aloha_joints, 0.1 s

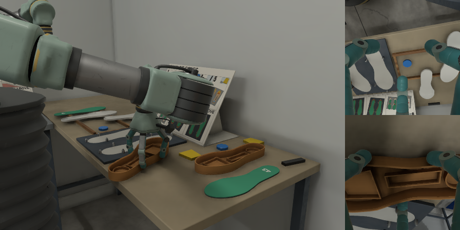R joints 68 39 -79 106 -140 106 60, 472 -163 829, 2 7 -100, -89 46 2, 90, tips 0 -55 147, 42 21 147, -50 29 147. L joints 95 57 -75 112 -131 134 101, 439 300 1046, 0 0 -100, -7 100 0, 70, tips 0 43 146, 37 -21 147, -37 -21 147. Torso joints 353. Base. Camera -109 -736 1176, 75 60 -26, 62 -78 -1
[1.651, 0.992, -1.315, 1.956, -2.278, 2.339, 1.762, 0.49, 0.000, 0.043, 0.146, 0.037, -0.021, 0.147, -0.037, -0.021, 0.147, 1.186, 0.676, -1.384, 1.858, -2.445, 1.842, 1.043, 0.64, 0.000, -0.055, 0.147, 0.042, 0.021, 0.147, -0.050, 0.029, 0.147, 0.353, 0.000, 0.000, 0.000]

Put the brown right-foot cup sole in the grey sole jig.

[1.651, 0.992, -1.315, 1.956, -2.278, 2.339, 1.763, 0.49, 0.000, 0.043, 0.146, 0.037, -0.021, 0.146, -0.037, -0.021, 0.146, 1.186, 0.676, -1.384, 1.858, -2.444, 1.843, 1.043, 0.51, 0.000, -0.044, 0.146, 0.028, 0.016, 0.144, -0.031, 0.018, 0.145, 0.353, 0.000, 0.000, 0.000]
